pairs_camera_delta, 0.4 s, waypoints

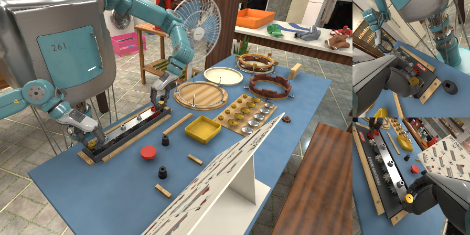R -284 87 716, -2 80 60, 98 12 -13, 28, tips 15 25 124, 24 69 125, 6 68 125. L -65 -67 924, -1 79 61, 78 -38 50, 25, tips 16 -26 124, 24 -68 125, 5 -66 125. Base. Camera 560, 1 -80 -60

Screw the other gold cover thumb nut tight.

R: rotation rx=+1.0 ry=-32.7 rz=-25.1 grip=-1 thumb thumb_x=+0 thumb_y=+0 thumb_z=+0 index index_x=+0 index_y=+0 index_z=+0 middle middle_x=+0 middle_y=+0 middle_z=+0 | L: position x=+0 y=-1 z=+1 rotation rx=+0.3 ry=-32.9 rz=-24.9 grip=+1 thumb thumb_x=+0 thumb_y=+1 thumb_z=+1 index index_x=+0 index_y=+0 index_z=+0 middle middle_x=+1 middle_y=-1 middle_z=+0 | base forward=+0 left=+0 turn_left=+0.0
